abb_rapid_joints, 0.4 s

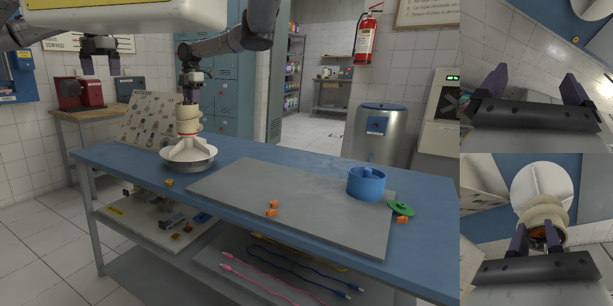R joints 71 -9 -91 58 73 -81 90, 532 142 267, 0 1 -100, -38 -93 -1, 30. L joints 1 64 -4 144 72 -109 52, 289 344 375, 0 0 -100, 0 -100 0, 94. Torso joints 509. Base. Camera -438 -314 404, 90 27 -33, 29 -96 1
T_ROB_R: MoveAbsJ [71.0,-8.6,-91.3,58.2,73.4,-80.9,90.5], vmax, fine, tool0;
T_ROB_R: g_MoveTo 30.0;
T_ROB_L: MoveAbsJ [0.9,64.2,-4.0,143.8,71.9,-108.9,51.9], vmax, fine, tool0;
T_ROB_L: g_MoveTo 94.0;
Set_torso [508.6];
Set_base [0.0,0.0,0.0];

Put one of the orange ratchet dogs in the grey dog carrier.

T_ROB_R: MoveAbsJ [71.0,-8.6,-91.3,58.3,73.4,-80.9,90.5], vmax, fine, tool0;
T_ROB_R: g_MoveTo 45.4;
Set_base [0.0,0.1,0.0];
